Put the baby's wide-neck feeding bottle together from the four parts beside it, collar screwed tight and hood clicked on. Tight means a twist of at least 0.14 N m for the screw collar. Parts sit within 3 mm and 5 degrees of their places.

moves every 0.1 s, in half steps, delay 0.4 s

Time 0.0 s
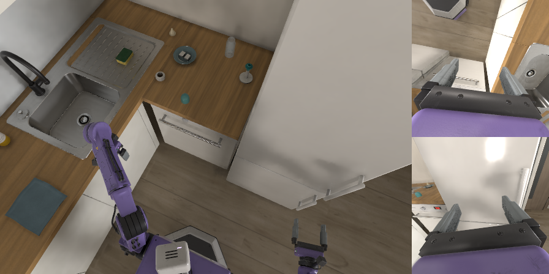C566 R609761271521507598598493480094e592818160 L406759339500600500408500539094e443718265

hold
R500496500 L500496500
R500484500e500484500 L500484500e500484500
R500466500e500466500 L500468500e500466500
R500448500e501450502 L500448500e500450500
R500434500e507438503 L499434498e497442500
R500432500e507434503 L500430500e496440501
R500434500e504436502 L500434500e497440500
R500438500e501440502 L500438500e498440501
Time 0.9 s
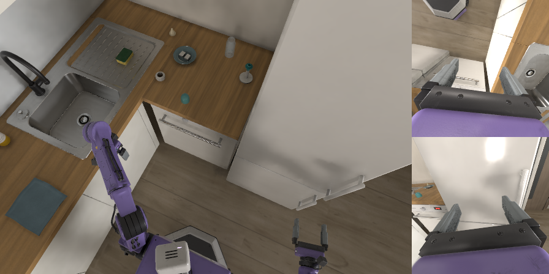C566 R609759271521507598598493480094e592816160 L406757339500600500408500539094e443716265

R500440500e500440500 L500440500e500440500
R500442500e500442500 L500442500e500440500
R500440500e500440500 L500440500e500442500
R500442500e499442498 L500442500e500442500
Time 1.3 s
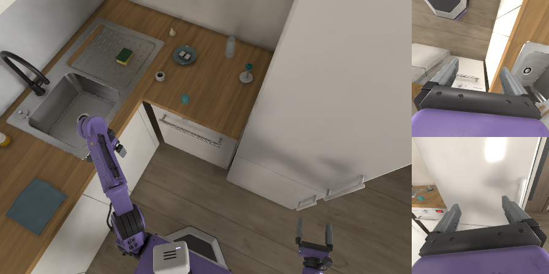C566 R609748271521507598598493480094e593806160 L406746339500600500408500539094e442707265

R500450500e493448497 L500450500e503442500
R499466498e489462495 L500466500e506454501
hold
hold
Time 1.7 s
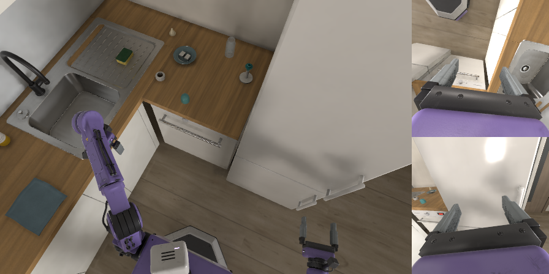C566 R609739271521507598598493480094e593797160 L406737339500600500408500539094e442698265

hold
hold
R495498506498498501500 L480518517506492508500e523508518
R488500514496496501500 L458538534513486515500e537516532
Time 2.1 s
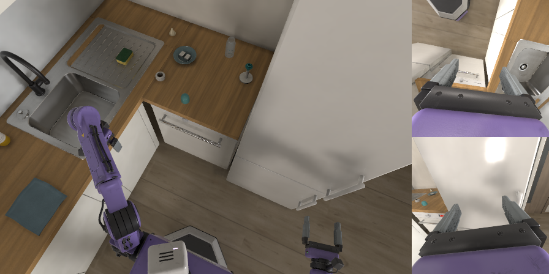C566 R609733270521507598598493480094e592790160 L406731339500600500408500539094e443690265

R477502523494494502500 L433560557523478526500e548524544
R471502532491492501500 L414574572530476535500e547528550
R462502536490490502500 L401582582534478542500e545530554
R457504540488490501500 L396588585537484545500
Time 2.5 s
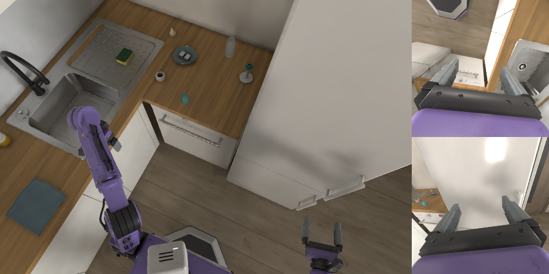C566 R608733271520507598598493480094e592790160 L405732340498600501407498537094e444690265

R454506542487488502500 L403592588538490547500
R452508543487488502500 L414596590539494546500
R451508544487488502500 L437604591541500537500
R449510543487490502500 L458610590541504530500
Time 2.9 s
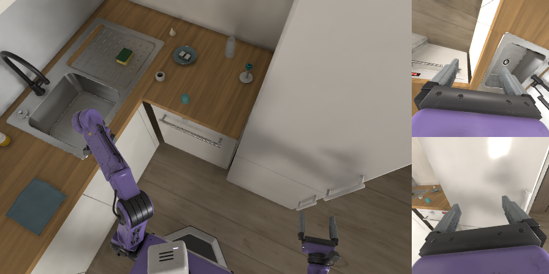C566 R604733276516512598599494485094e596786161 L393743351481597515406478524094e450694273

R448510541485490503500 L488618587541506520500
R449512538484492501500 L512622580541506510500
R449512538484492501500 L538626571540504498500
R449514538486492500500 L558626562540502487500
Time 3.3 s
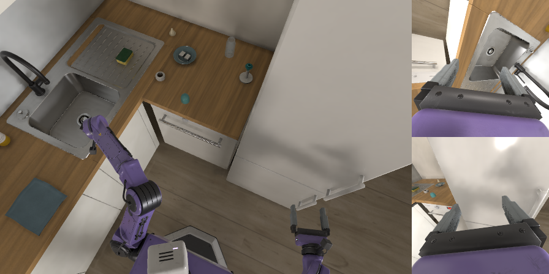C566 R596734282510519598599494491094e601779165 L380759365461586532412454514094e455699282

R448514537486492500500 L576624549538500478500
R448514537486494500500 L589618540537498469500
R446516535486494500500 L605610531535494463500
R446516535487494499500 L617604523532492455500
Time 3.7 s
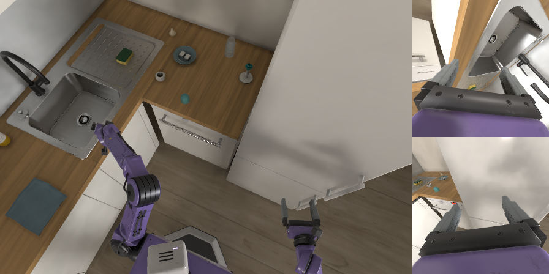C566 R589736289505527596600494496094e606771170 L382778378458575550415448506094e453702289

R445518533487494499500 L628594515532488448500
R447518532488496501500 L636584510530484442500
R447518532488496501500 L642572503528480436500
R446518531488496501500 L643558498526476433500
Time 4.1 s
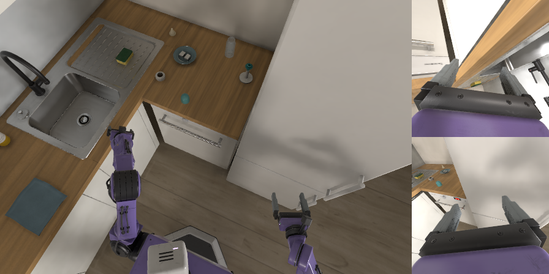C566 R580738294502535594600494500094e609762176 L395796384468570563408461496094e439700292

R446518531489496498500 L641544492523474432500
R446518531489498498500 L636532488519472430500e423566532
R445518529492498499500 L631520484517470430500e436564530
R443518527492498499500 L625510483514468429500
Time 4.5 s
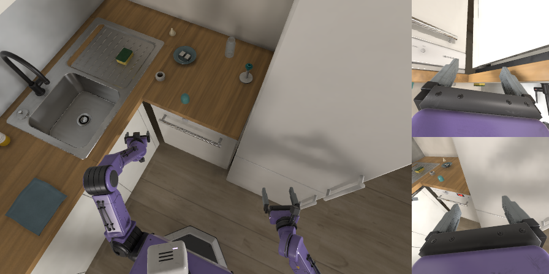C566 R572741300500541591600495503094e612753182 L415810385482567572402491483094e417704297

R443518527493498500500 L618498481511468432500
R445518526493498500500 L614490478508466431500
R444518525494498499500 L609480477505466431500
R443518523494498499500 L604472478503466432500
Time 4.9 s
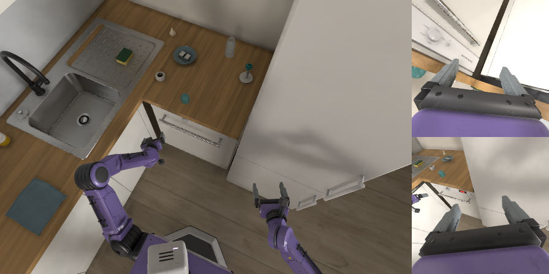C566 R564744304499546589600494505094e612745190 L436816383494564576409528469094e405713302

R443518523 L597464478502466433500
R440518522496496501500 L592458477499466432500
R442518521 L586452479497466433500
R441516520497496500500 L580444478495466433500
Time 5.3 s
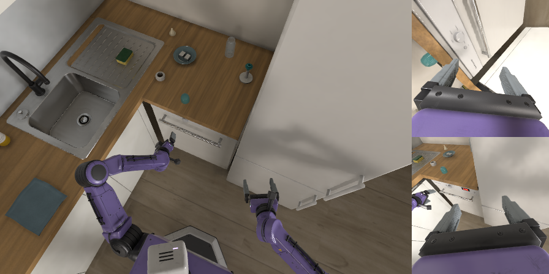C566 R555747309498549587600494506094e611737198 L453814380502562579432559456094e401721306

R441516520 L574436480493466434500
R439514518498496501500 L570432478492466433500
R438514516e479478554 L563426478490466434500
R437516515500496503500 L558420479490466434500
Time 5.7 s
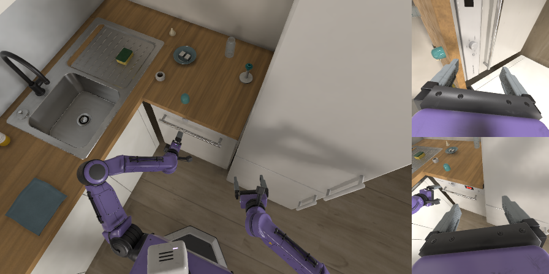C566 R546750312497551586600494507094e609730207 L468808377509560580467577446094e400725308

R437516515501496502500 L553414478488466435500
R438514512502496503500 L547410479487468433500
R438514512502496503500 L541404479486468434500
R436512510502494503500 L534400479486470434500
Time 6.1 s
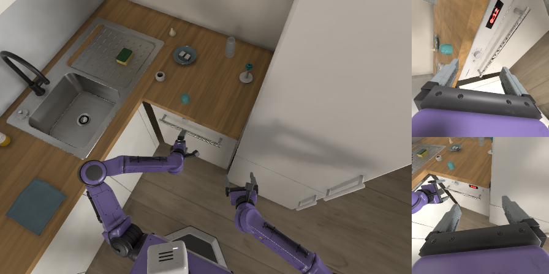C566 R537752315495552585599494509094e605725215 L478797373516559579506579439094e398726309

R438512509502494503500 L526396477485470433500
R441512507503494505500 L520392476483472434500
R445510505502494506500 L512388475482472432500
R451510503 L506386474483472434500
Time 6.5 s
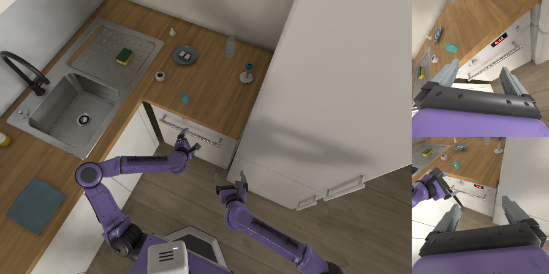C566 R527755317493552585599496511094e601722223 L485783370522558578544566439094e396727307

R458506503501496504500 L500388473482474437500
R462506502502496503500 L496394473483478441500
R470504502502496503500 L491408477486482449500
R474504501 L492426481489486459500
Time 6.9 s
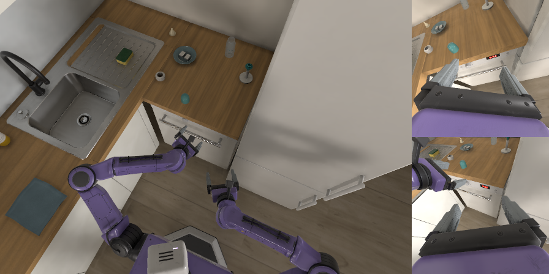C566 R518756318489550586599498514094e597720230 L488767366531555577572539443094e391728305

L494450487492492474500
L495472493495496486500
R497502500
hold
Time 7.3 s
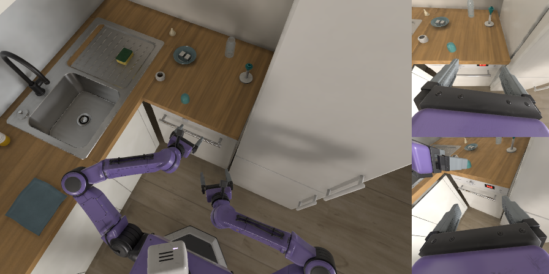C566 R512757319487549586599499516094e594719234 L488751362538551577587509451094e386729302

hold
hold
hold
B500500504
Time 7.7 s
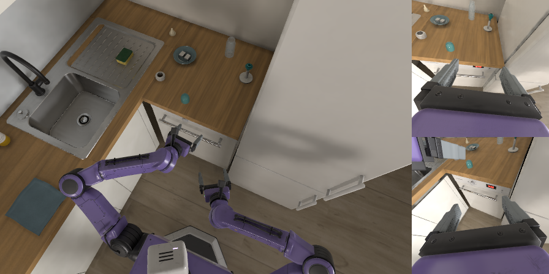C566 R511758319486549586599500516094e593719235 L487746361541550576588500453094e384730300

B500500510
B500500518
B500500525
R497498500 B500500533
B500500540
L497500500 B500500546
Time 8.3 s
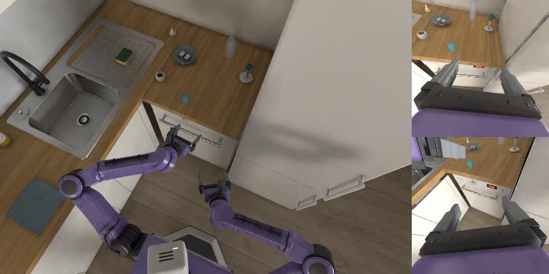C566 R510758319485549586599500517094e593719237 L485746361540550577589500454094e383730299

R497500500 B500500552
B500500558
B500500563
B500500568
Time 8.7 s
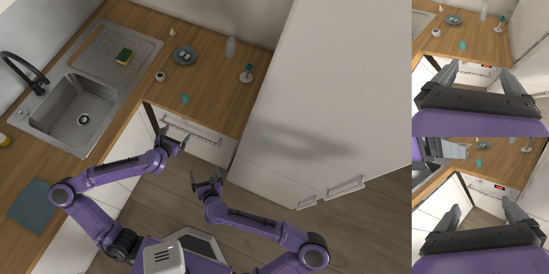C566 R499758322477549584597500526094e590719247 L472746361532550580593500462094e375730290

L499500498 B500500573
B500500577
B500500579
B500500582
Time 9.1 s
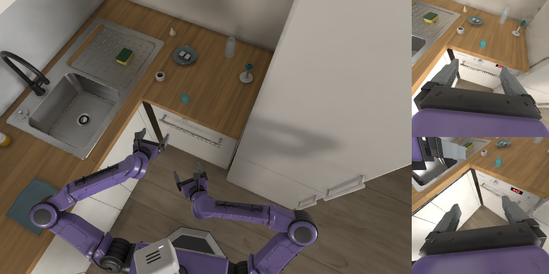C566 R481758323464549579591500542094e582719265 L447746358519550584598500478094e363730271

B500500584
B500500586
B500500586
R499500498 B500500587
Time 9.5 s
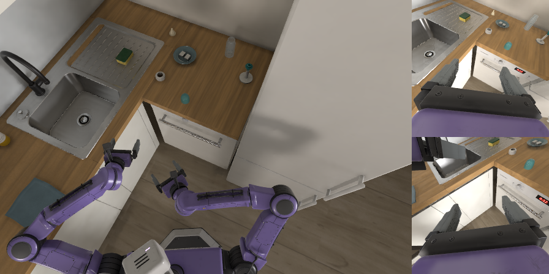C566 R456758321447549569579500561094e568719287 L415746347500550586600500500094e353730244

B500500586
L499500498500498500500 B500500585
B500500583
B500500580
